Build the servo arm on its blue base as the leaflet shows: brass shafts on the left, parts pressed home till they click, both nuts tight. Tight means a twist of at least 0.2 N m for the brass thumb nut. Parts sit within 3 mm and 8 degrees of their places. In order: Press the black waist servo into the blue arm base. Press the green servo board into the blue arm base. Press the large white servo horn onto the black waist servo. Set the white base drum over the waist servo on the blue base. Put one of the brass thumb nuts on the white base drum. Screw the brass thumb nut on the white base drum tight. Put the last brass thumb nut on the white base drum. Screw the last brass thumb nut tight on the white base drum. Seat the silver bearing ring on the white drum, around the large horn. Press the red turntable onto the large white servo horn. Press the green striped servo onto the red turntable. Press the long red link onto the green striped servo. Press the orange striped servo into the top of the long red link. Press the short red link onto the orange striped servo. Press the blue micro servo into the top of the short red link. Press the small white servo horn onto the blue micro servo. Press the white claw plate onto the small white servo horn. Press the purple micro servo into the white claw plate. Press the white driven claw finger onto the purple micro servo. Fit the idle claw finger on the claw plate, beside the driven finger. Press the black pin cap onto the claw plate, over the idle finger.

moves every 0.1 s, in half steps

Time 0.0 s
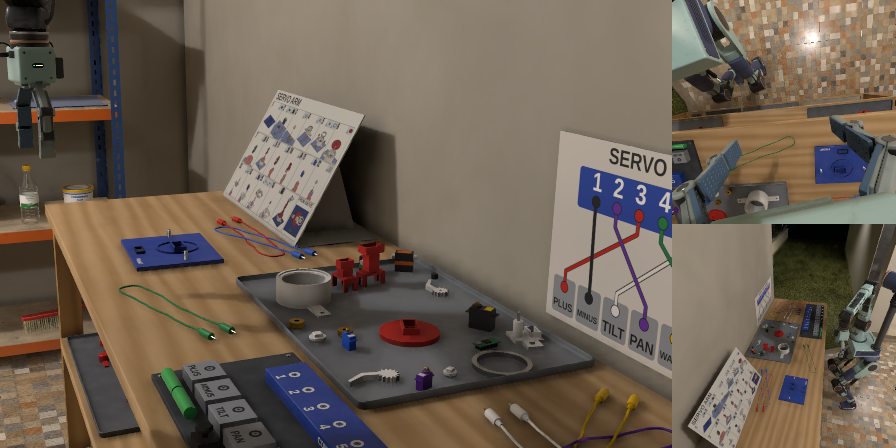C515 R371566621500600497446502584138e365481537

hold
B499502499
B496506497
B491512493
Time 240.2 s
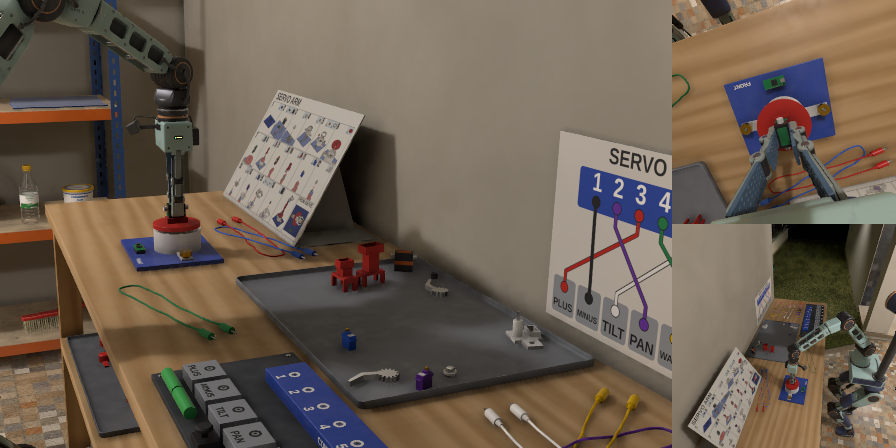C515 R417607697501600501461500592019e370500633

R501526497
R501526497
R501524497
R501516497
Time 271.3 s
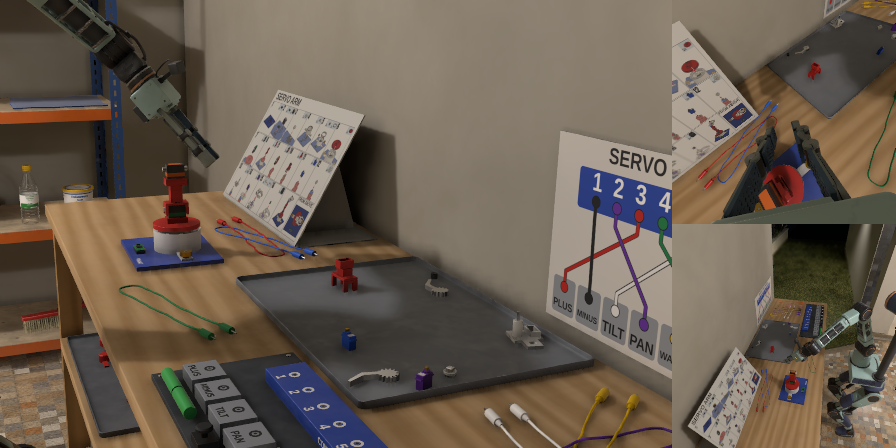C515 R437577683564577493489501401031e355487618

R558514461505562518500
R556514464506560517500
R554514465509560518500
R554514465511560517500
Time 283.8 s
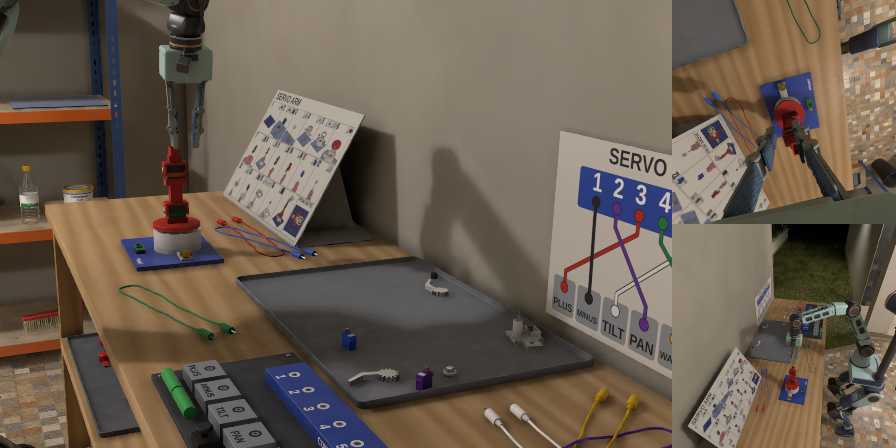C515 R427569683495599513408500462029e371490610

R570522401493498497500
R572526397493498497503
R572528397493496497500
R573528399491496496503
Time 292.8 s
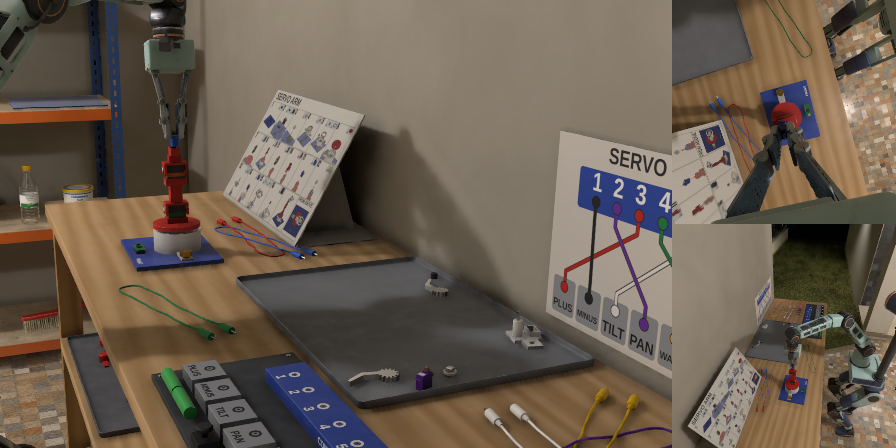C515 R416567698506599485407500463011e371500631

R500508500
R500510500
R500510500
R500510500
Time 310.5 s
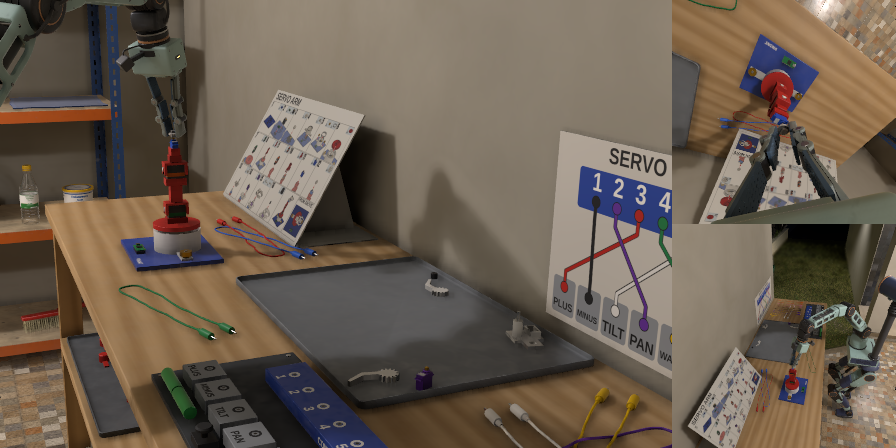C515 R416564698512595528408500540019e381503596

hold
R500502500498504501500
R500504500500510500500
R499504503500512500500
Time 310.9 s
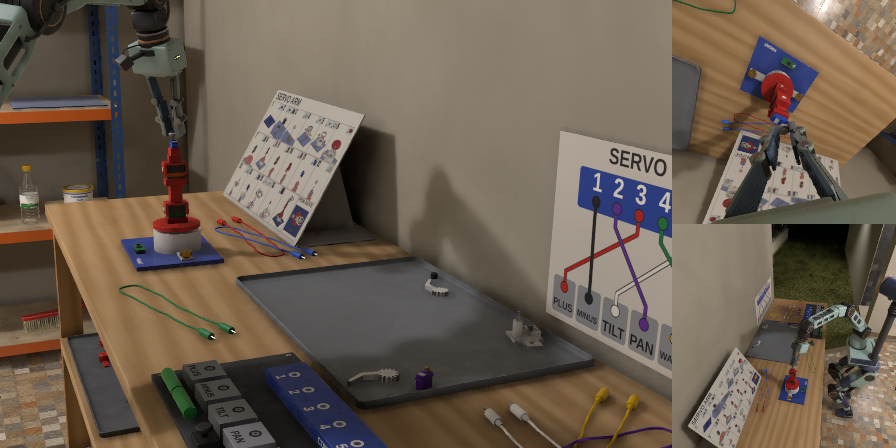C515 R416564698512596527410500543019e381503596

R500504500499512498500
R500504500499510498500
R500504500500504500500
hold
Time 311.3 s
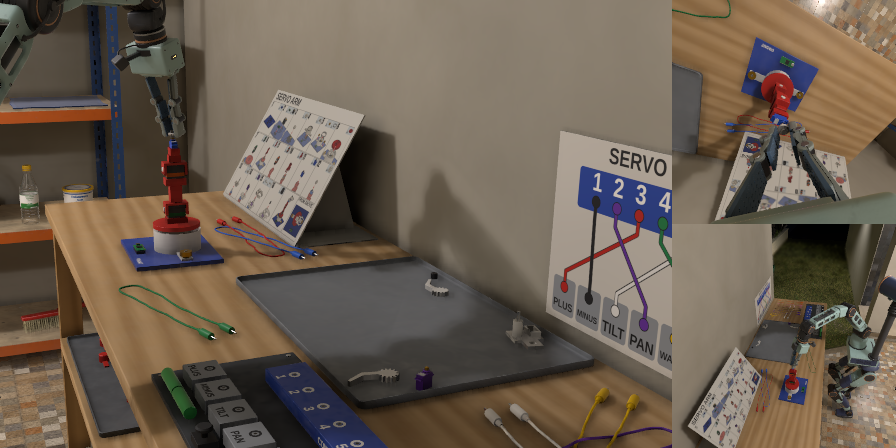C515 R416564698515596526412500548019e380503597

hold
hold
R498504501500494500500
R500504500500488500500
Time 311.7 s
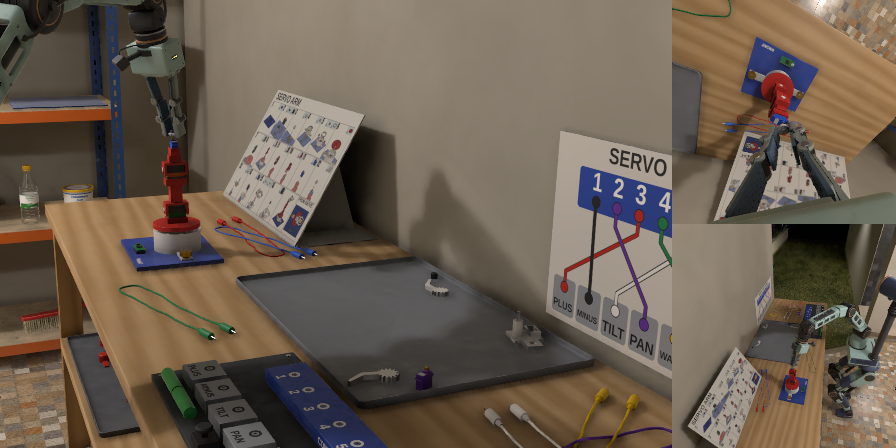C515 R416564698514596526412500547019e380503596

R501504502498488501500
R501504502498488501500
R500504500500486500500
R500504500500486500500
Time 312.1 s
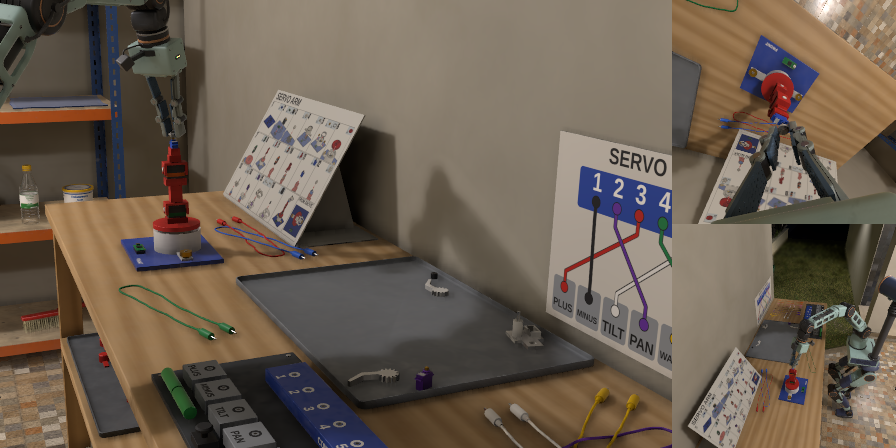C515 R416564698511596527408500538019e381503596

R501504502500486500500
R501504502500488500500
R500504500500492500500
hold
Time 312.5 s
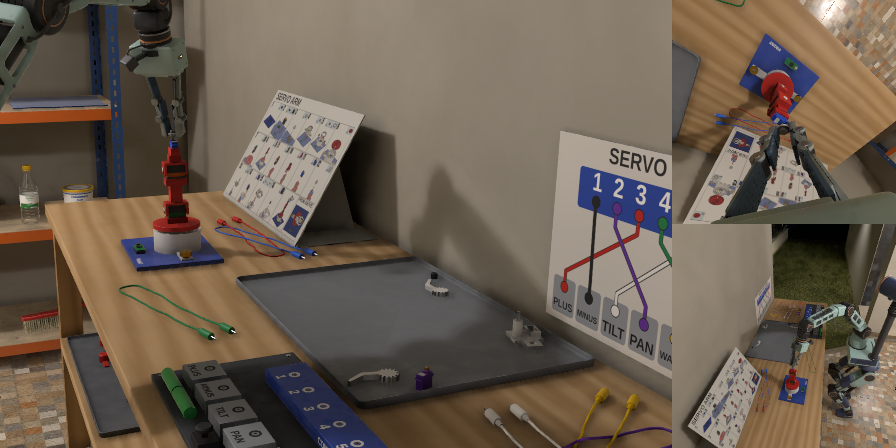C515 R416564698509596528405500530019e382503595

hold
R503504501500506500500
R503504501500512500500
R500504500500516500500
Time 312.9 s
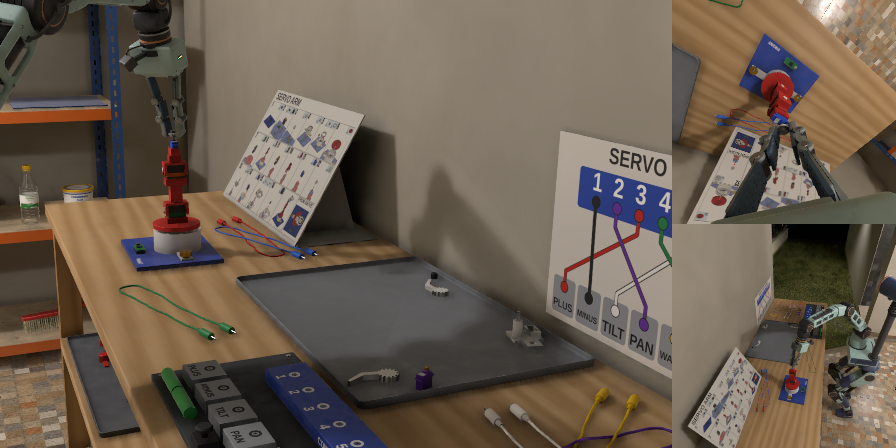C515 R416564698510596528406500534019e382503596

R500504500500516500500
R500504500498516501500
R501504502498516501500
R501504502500516500500
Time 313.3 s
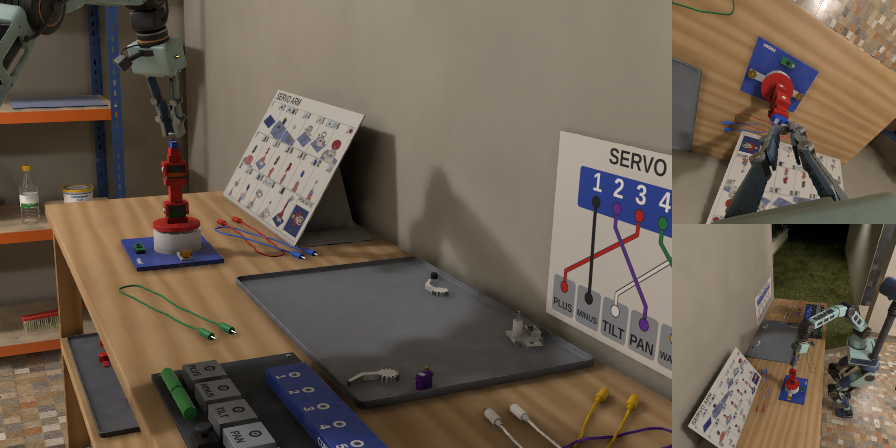C515 R416564698513596526411500545019e380504597

R500504500500516500500
R498504501500516500500
R501504502499514498500
R500502500499508498500
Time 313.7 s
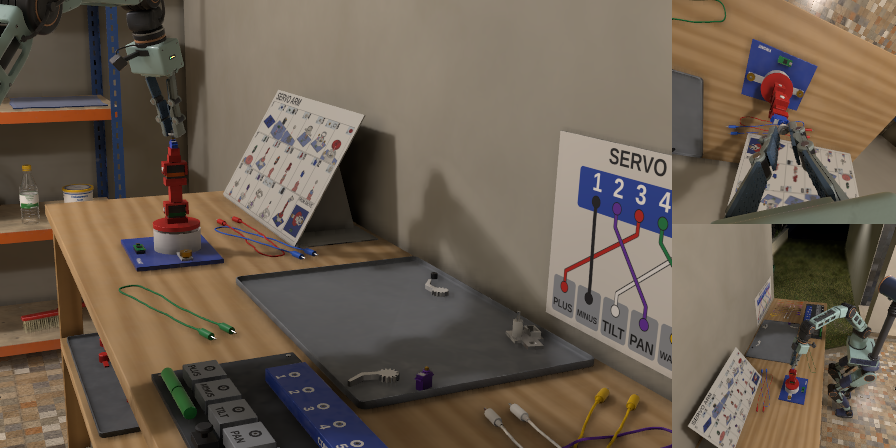C515 R416564698516596525416500555019e379504598

hold
hold
hold
R501504502500494500500
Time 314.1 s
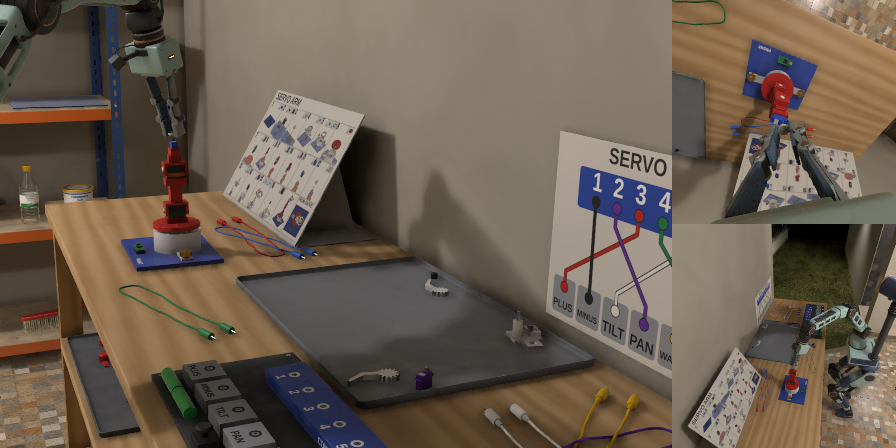C515 R416564698517596524417500555019e378504598

R500504500500488500500
R500504500499486503500
R500504500498486501500
R503504501500486500500
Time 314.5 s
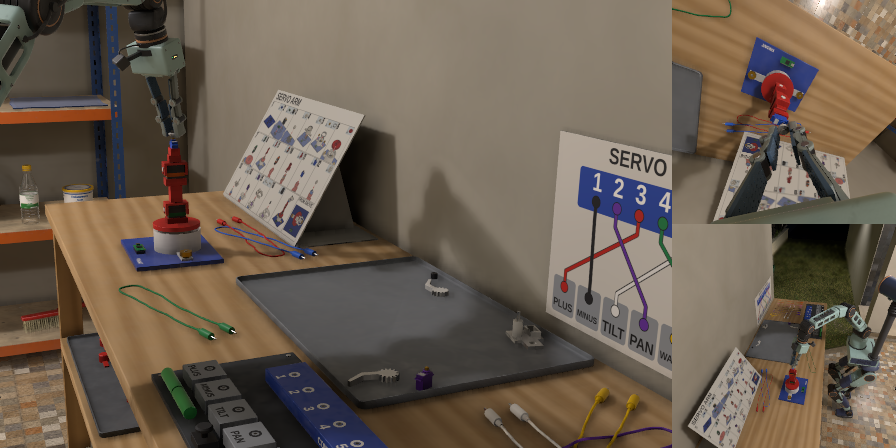C515 R416564698514596526411500546019e380504597

R500504500500486500500
R500504500500486500500
R501504502500484500500
R501504502500484500500
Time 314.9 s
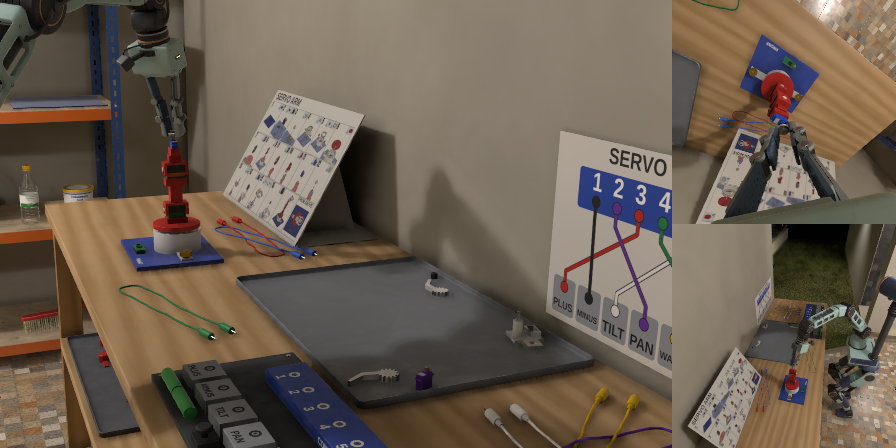C515 R416564698511596527407501536019e381503596

R501504502499486503500
R500504500498486501500
R502504499500484500500
R502504499500484500500
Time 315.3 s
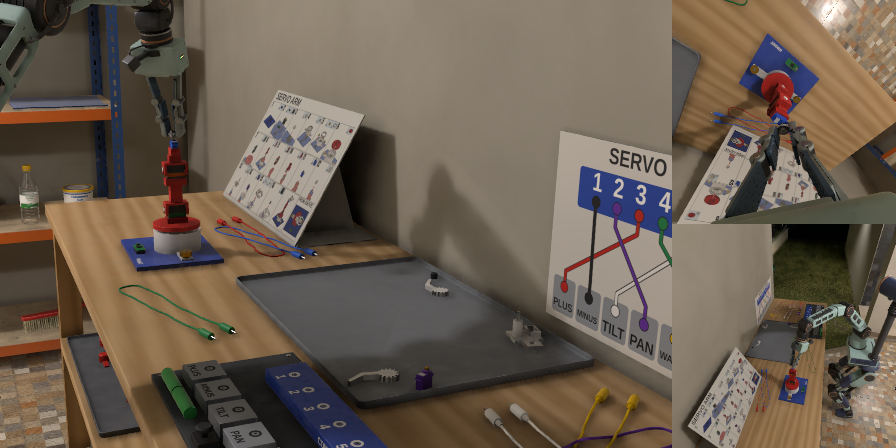C515 R416564698508596528403500526019e383503595

R501504502500486500500
hold
hold
hold
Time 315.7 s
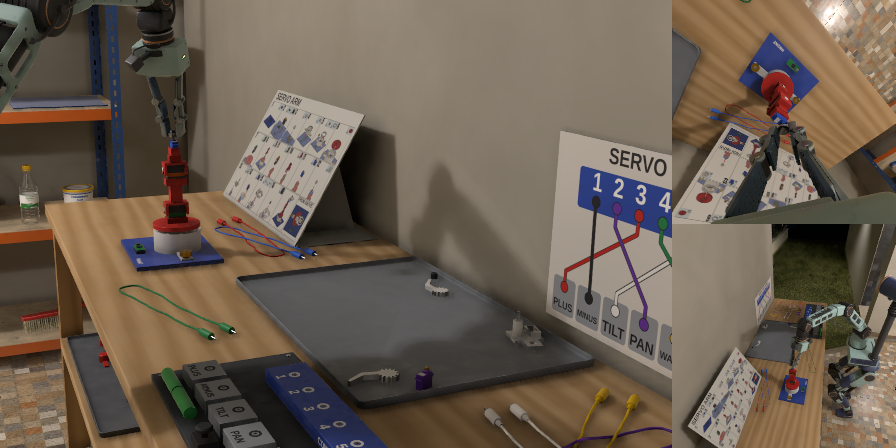C515 R416564698507596529402500522019e384504595

R500500500500510500500
R500496500500520500500
R501492502500524500500
R501488502500524500500
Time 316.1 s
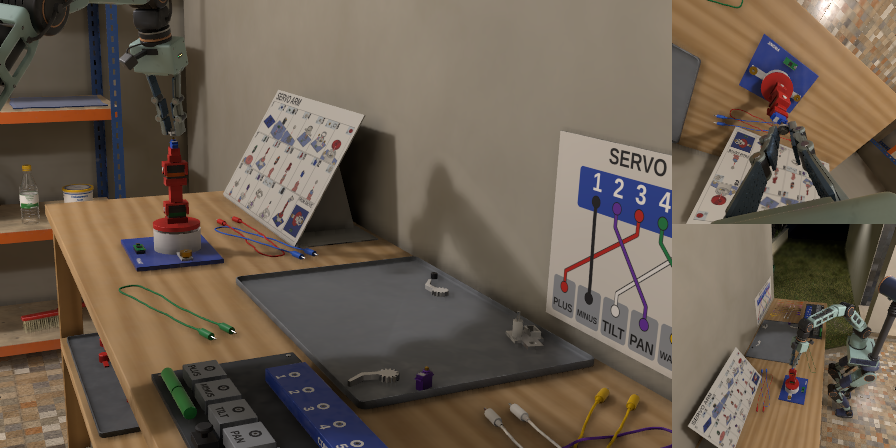C515 R416563698510596527406500535019e382504596

R503490505500516500500
R504494510
R507498515
R508500516
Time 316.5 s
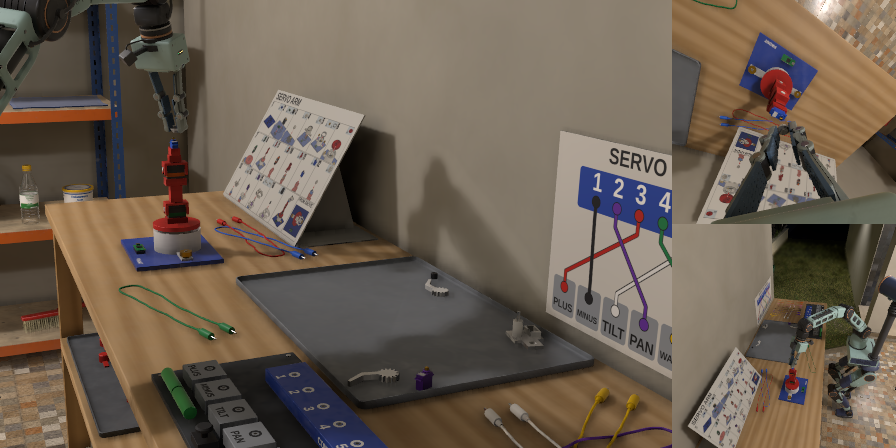C515 R417562701511596527408500539019e382506599

R507500515
R504500510
hold
R501500502
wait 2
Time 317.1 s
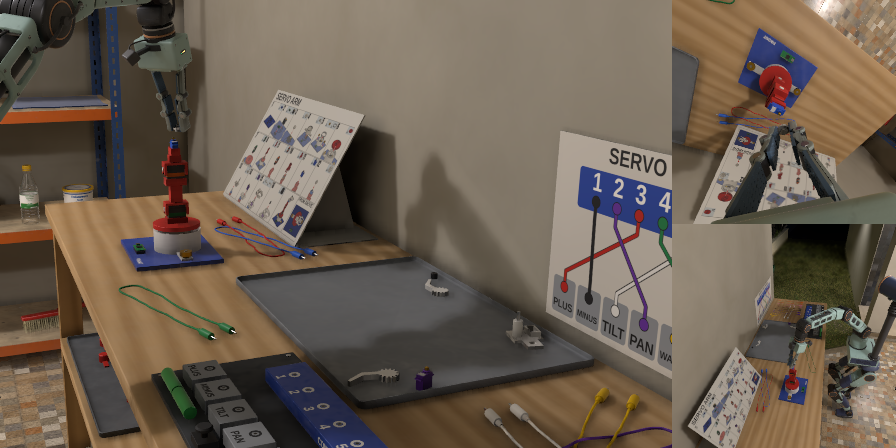C515 R418562702511596527408500539019e383509601

R497502492
R493502485
R494500483
R494502483
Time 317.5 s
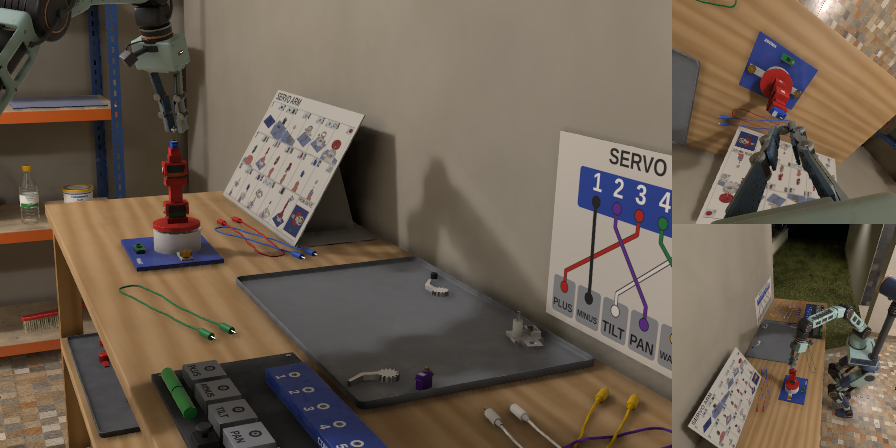C515 R417562700512596527408500539019e382505598

R494504487
R496502493
R498500497
hold
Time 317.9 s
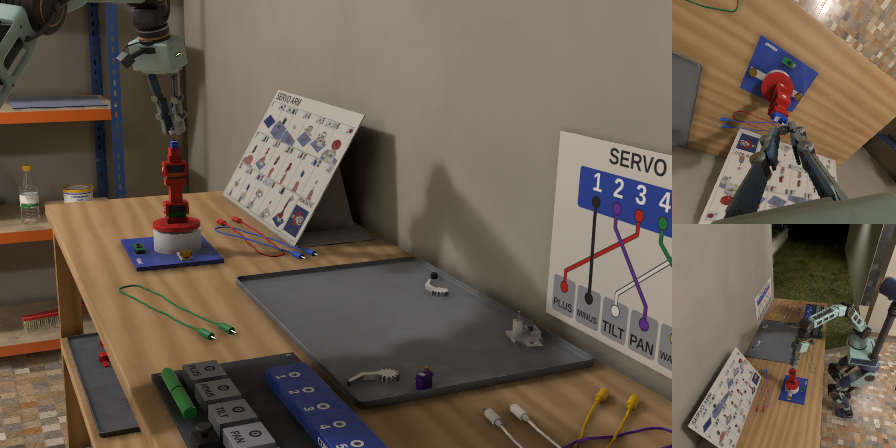C515 R416563698511596527408500539019e381503596

hold
hold
R500502500
R500504500
R500508500
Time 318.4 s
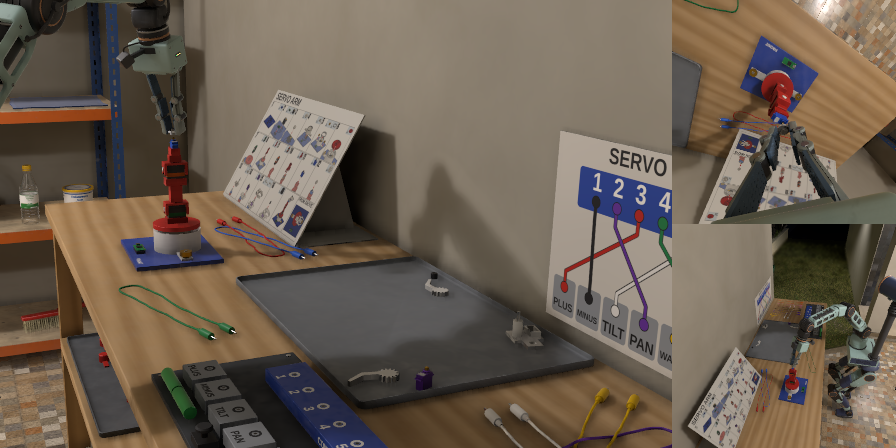C515 R416563698511596527408500539019e381503596

R500508500
R502508499
R502508499
R500510500
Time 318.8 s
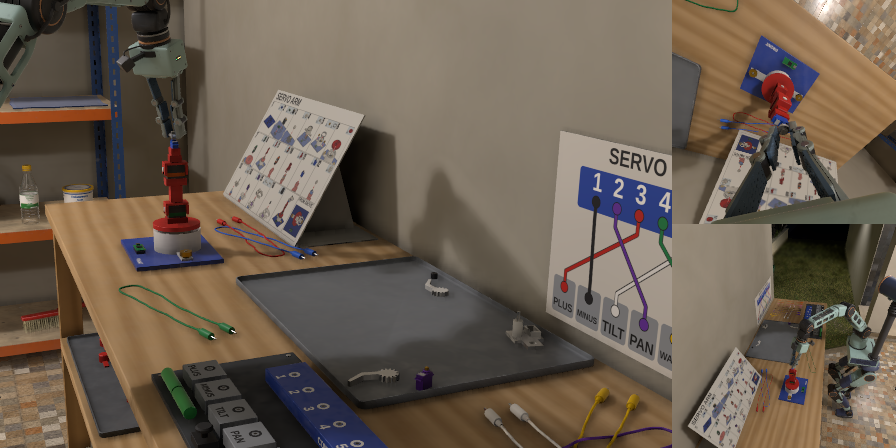C515 R416565698511596527408500539019e381503596

hold
hold
hold
R501512502
R501518502
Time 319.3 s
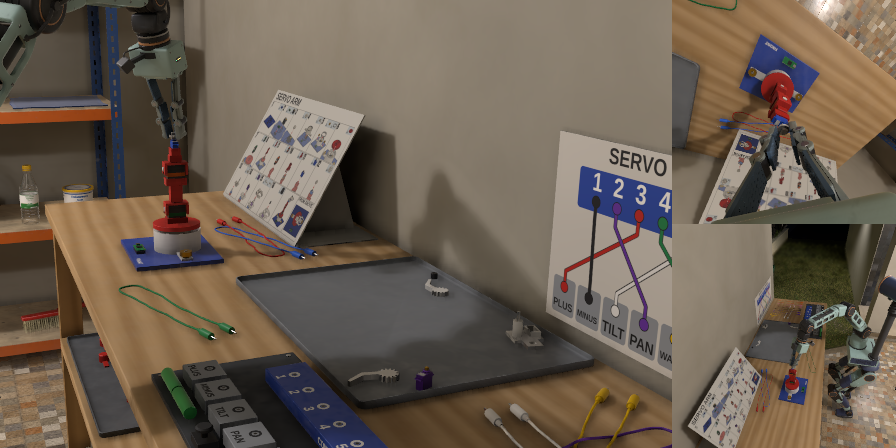C515 R416565698512595528408500539019e381503596

R500524500
R501530502
R501530502
hold
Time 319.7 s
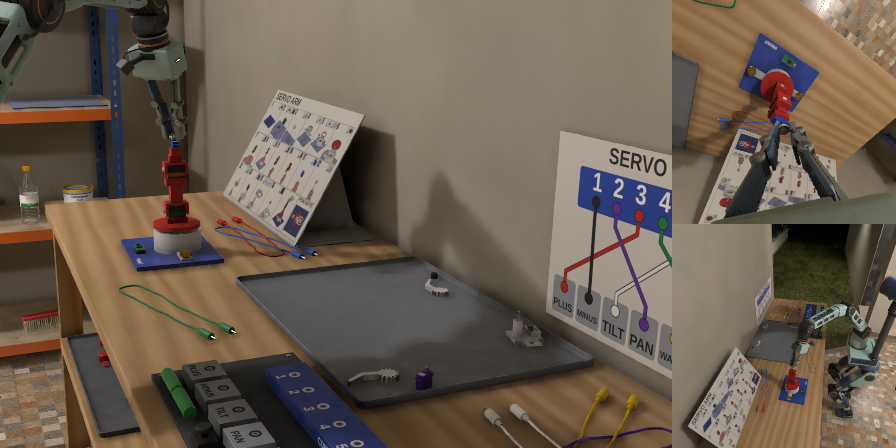C515 R416566698512595529408500539019e381503595

R500520500
R500510500
R500504500
R500498500
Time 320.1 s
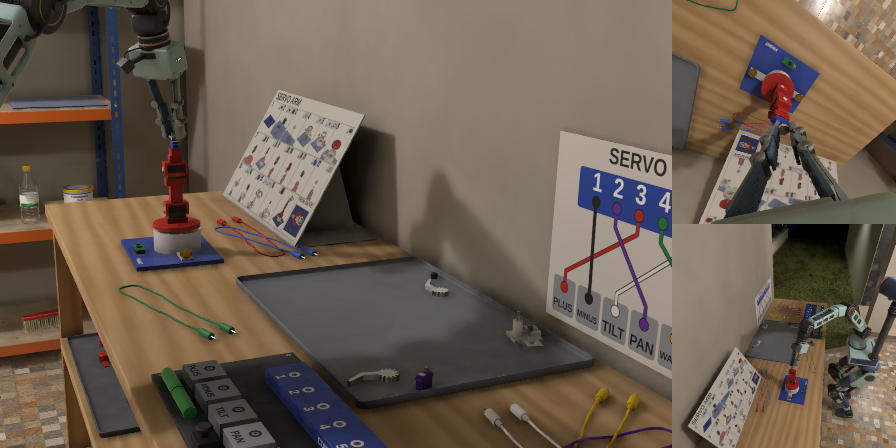C515 R416566698511596527408500539019e381503596

R500496500
hold
hold
R500496500500500500510
hold
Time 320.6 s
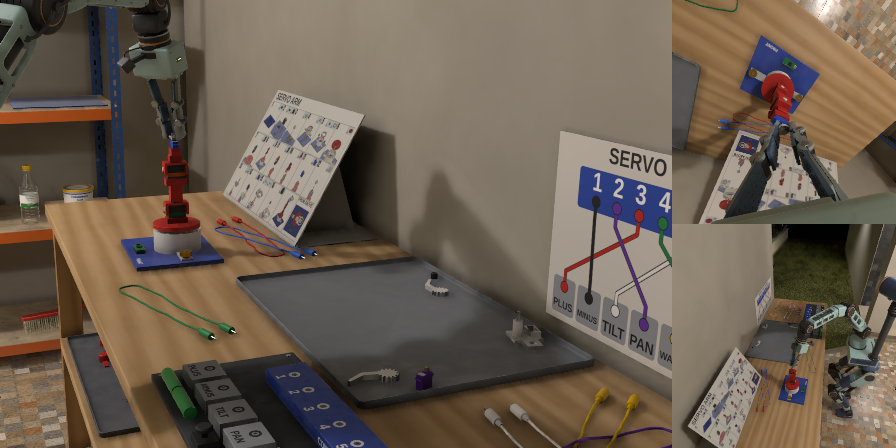C515 R416566698511596527408500539019e381503596

hold
hold
R500490500
R501468497
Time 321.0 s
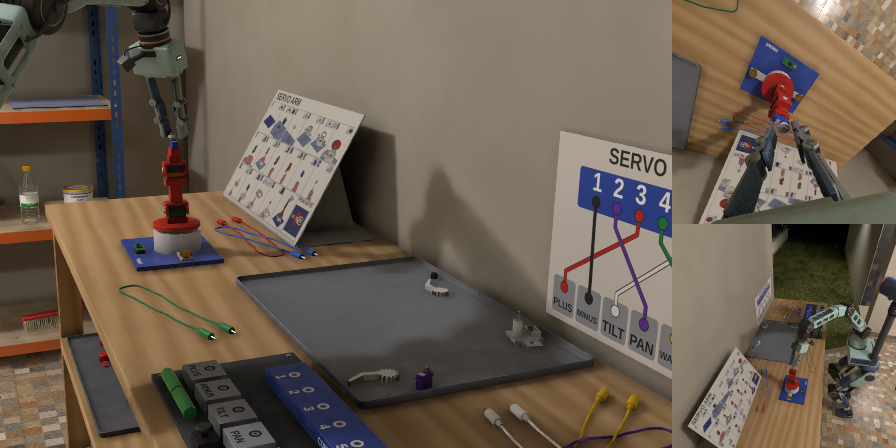C515 R416564698511596527408500539029e381503596

R515456479500498500500
R536464449498494501500
R559480422492490503500
R573496406489482505500
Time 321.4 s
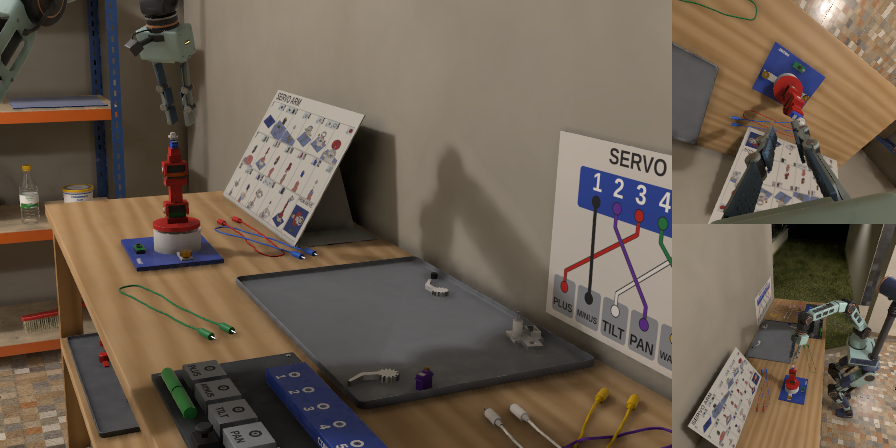C515 R423557688510596525407500535029e384499590

R579508402484474505500
R582514402482470505500
R583518407480468506500
R589524405477466505500
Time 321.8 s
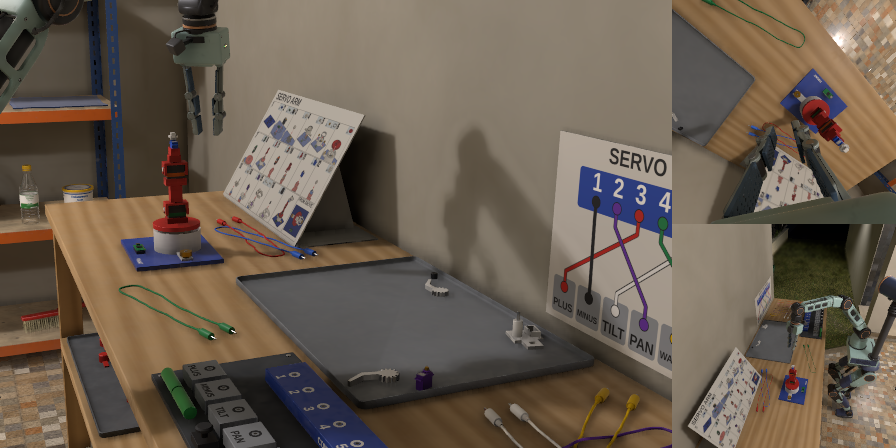C515 R441559667502599514401500514029e393499583

R589526410477466501503
R590526411476464499500
R591526416475462497503
R595530415473460496500
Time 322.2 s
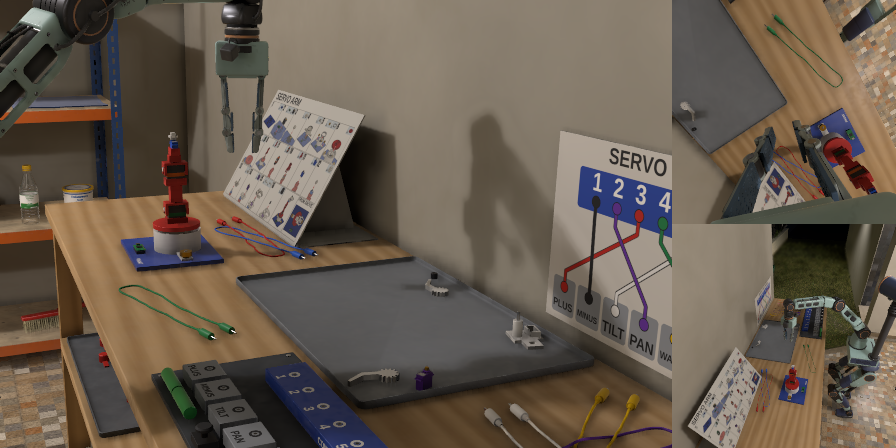C515 R461565647501600497401500487033e404507584

R595532418473458496500
R597532419474458493500
R600534422475458490503
R599532425477458486500
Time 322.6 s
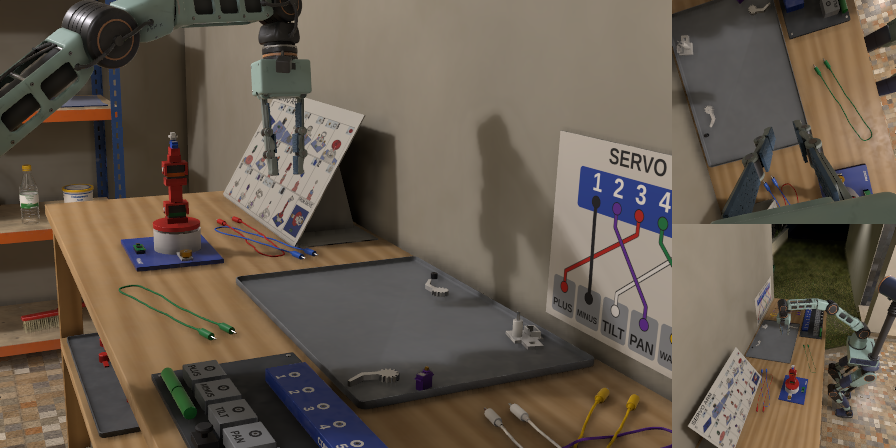C515 R482572630509598480410499457036e413515584

R603532427478456483500
R604532429478456483500
R605534430478456481500
R607536434482458479500
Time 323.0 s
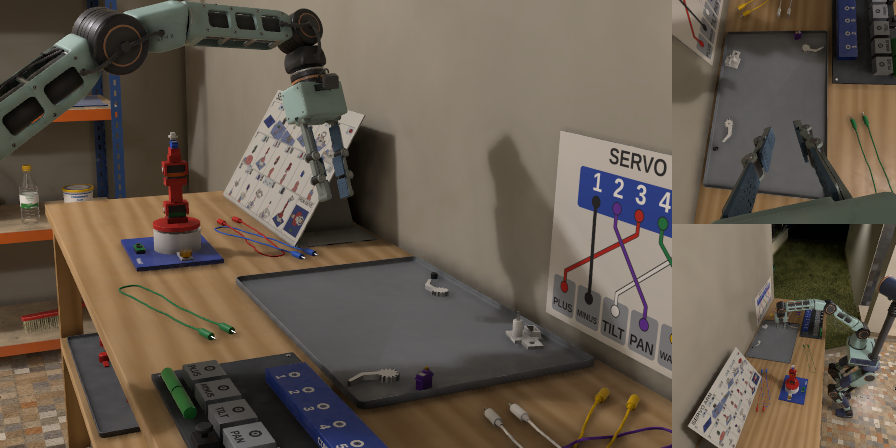C515 R504579614527591469428499431036e416516581

R607536437486458478500
R609538437486458478500
R608536443488460477500
R609538447490460478500
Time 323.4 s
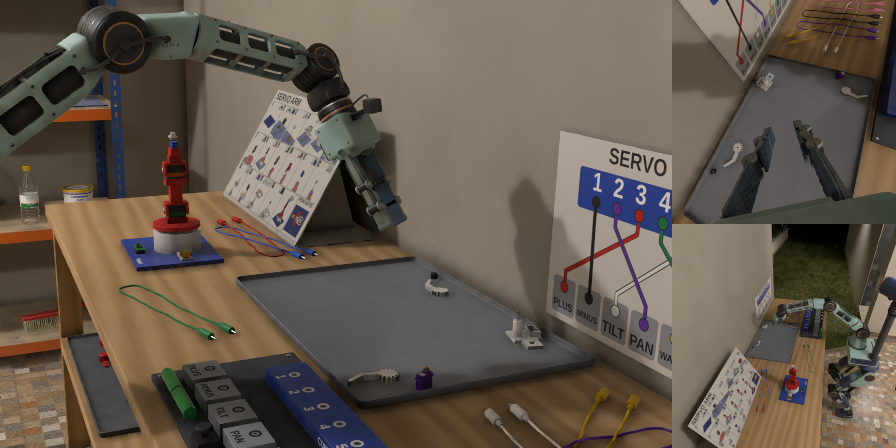C515 R528587600550582471451499413036e420516574

R611540448493462478500
R611542448495464477500
R610544453498466478500
R609544459499468479500
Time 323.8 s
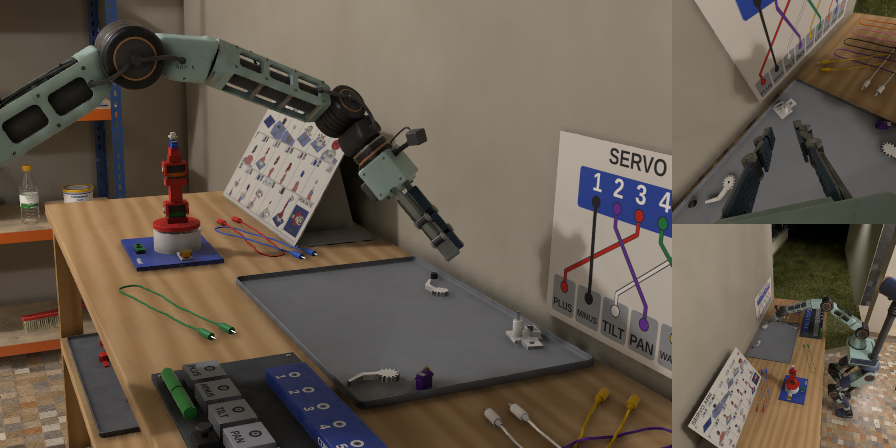C515 R552596589567572482475499403036e428522567

R607546463499474484500
R599548470500478486500
R580542477502486489500
R556536488
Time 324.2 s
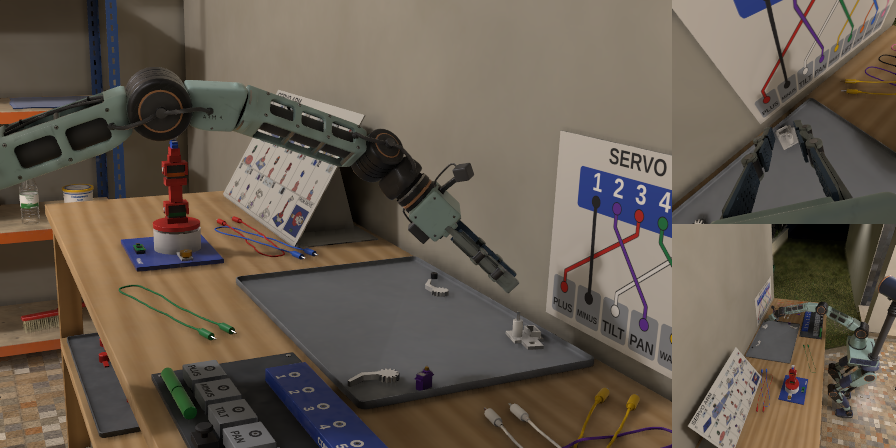C515 R572606581575566492490499401036e439540559

R533528496
R514524500501498497500
R504512502
hold
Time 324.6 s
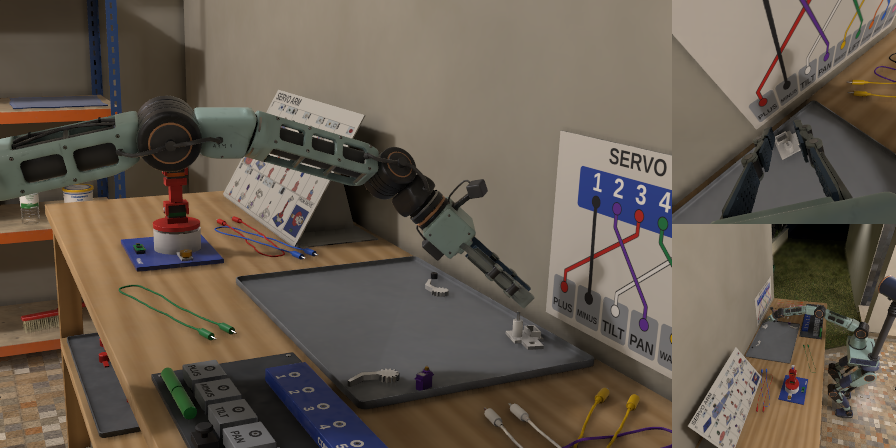C515 R577611579576564493491499400036e441548559

hold
hold
hold
R499512503500500500496
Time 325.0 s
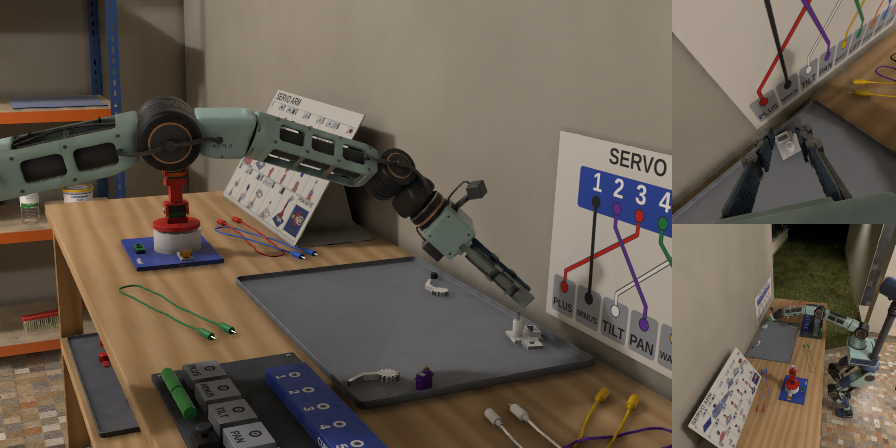C515 R577611580576564493491500400036e441548559

R499526503
R501536502
R500536500
R500534500
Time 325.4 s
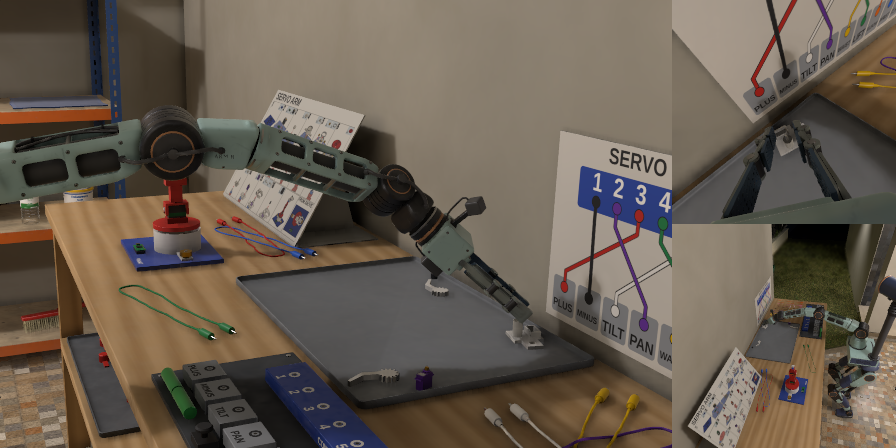C515 R576618580576564493491500400032e442551560

R500530500
R500520500
R500514500
hold
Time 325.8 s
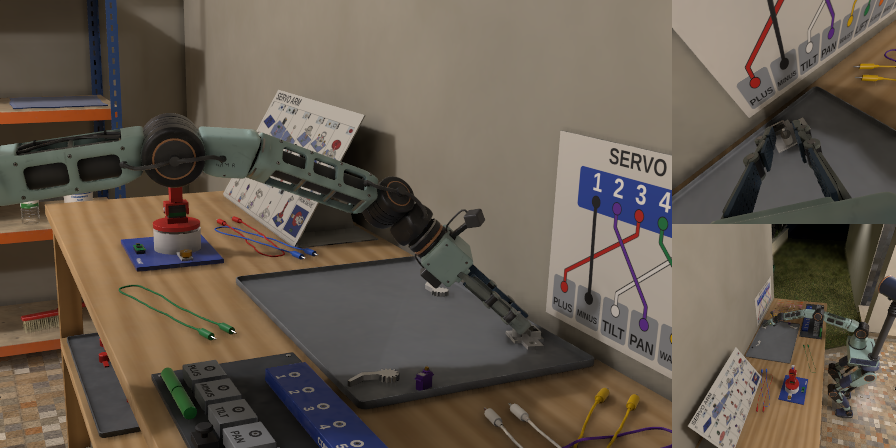C515 R577623580576564493491500400032e442554560

hold
hold
R499500498500500500468
hold
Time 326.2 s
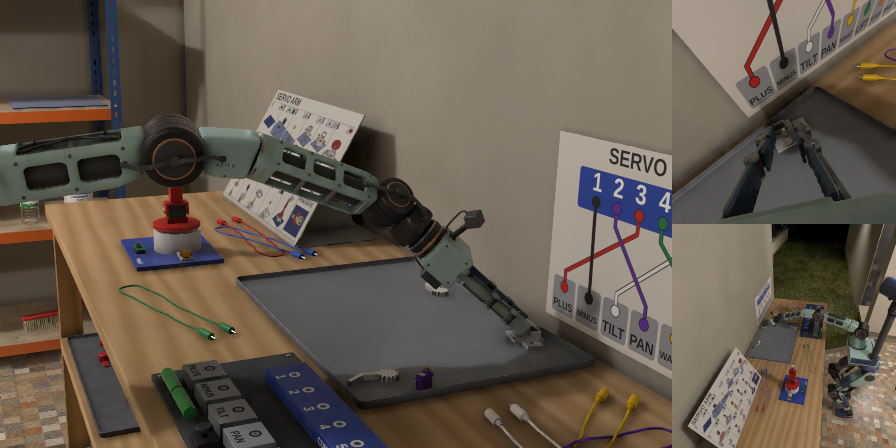C515 R576623580576564493491500400029e442554560

R500500500
hold
hold
hold
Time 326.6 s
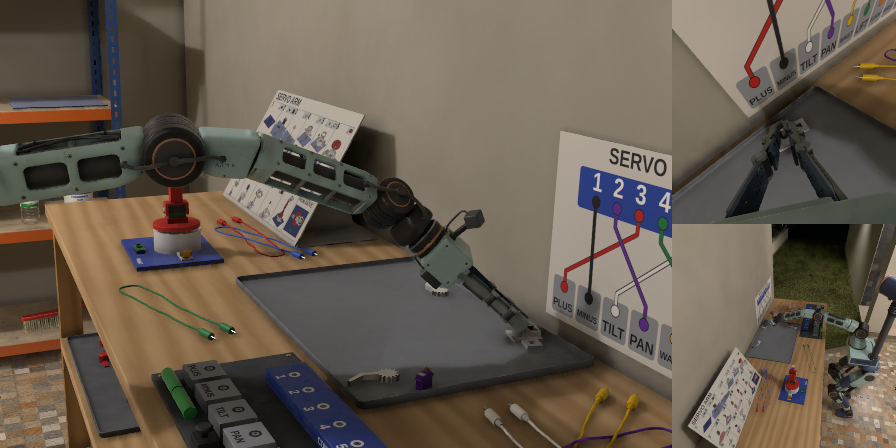C515 R576623580576564493491500400015e442554560

hold
hold
R498480501
R493458504
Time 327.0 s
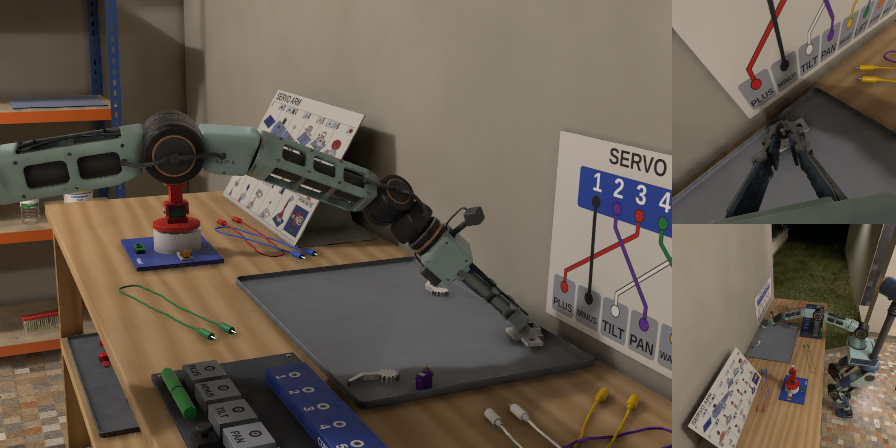C515 R576620580577564493491500400014e442553560

R472444516
R447446529
R423456542
R406468550
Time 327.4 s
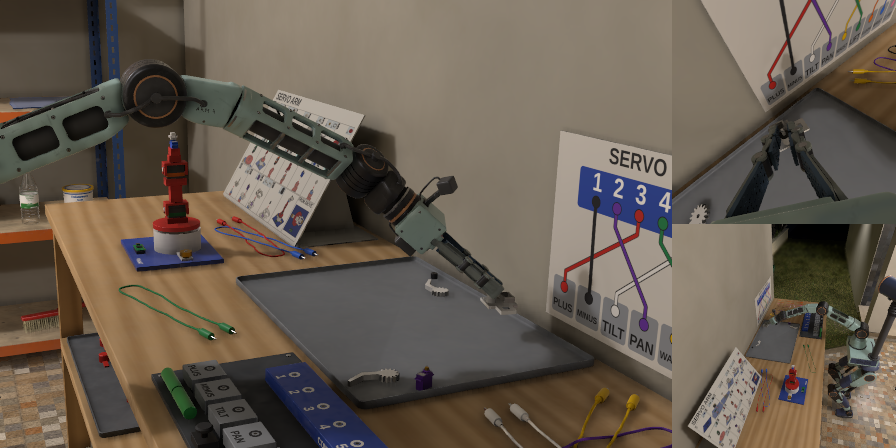C515 R564610588577564494492500400014e435534565

R396478557
R395486558
R396494557
R396500557
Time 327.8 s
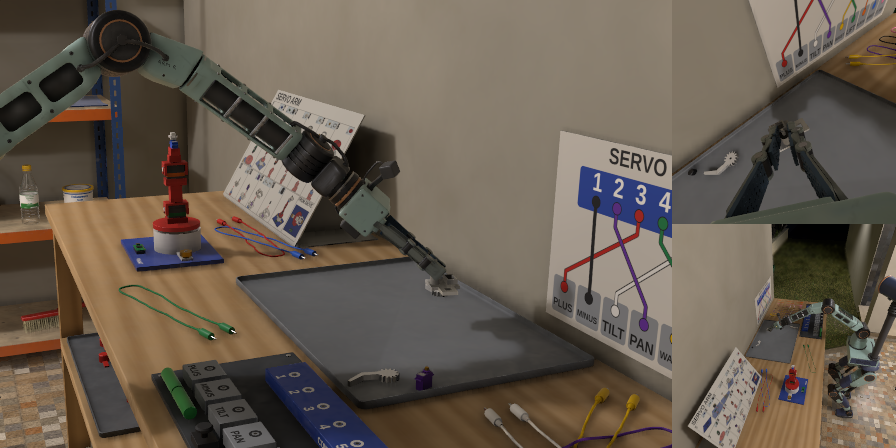C515 R541607600577564494492500400014e419518578

R393504559
R394508561498502501500
R394512561
R396516560
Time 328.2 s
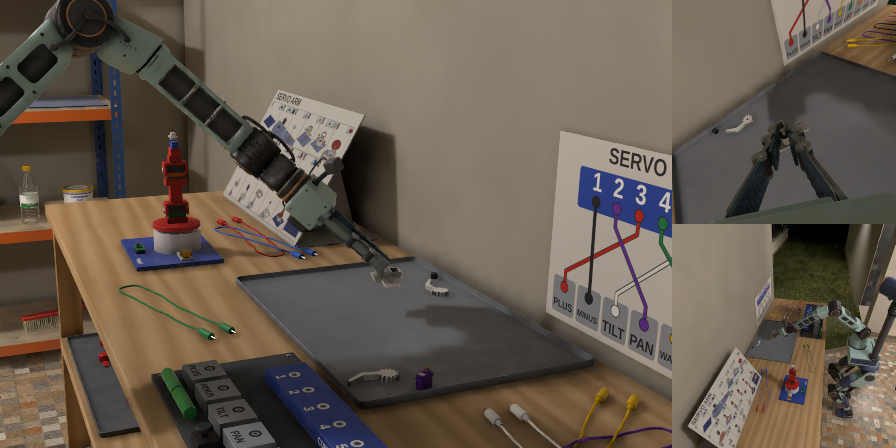C515 R518609613576564494491500400014e402511591

R397520559
R401526556e440494536
R412530552e449502532
R425534543e460508530
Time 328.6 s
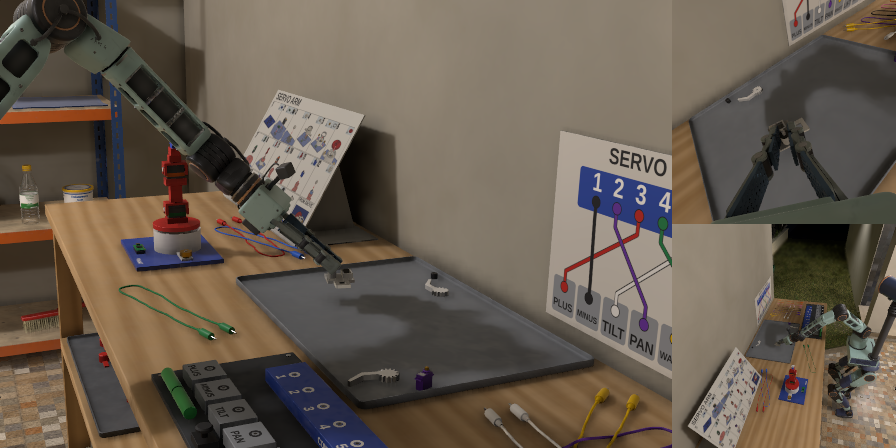C515 R498614624576564493491500400014e388510600

R448534531e474514526
R469532518500500500500e486516523
R487526506
R497518502
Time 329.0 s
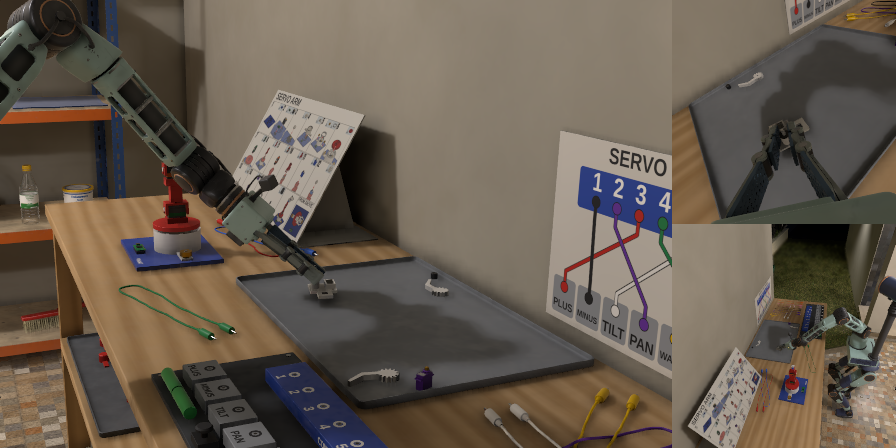C515 R492621627576564493491500400014e384513604

hold
R501502502
R500500500
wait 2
R500504500
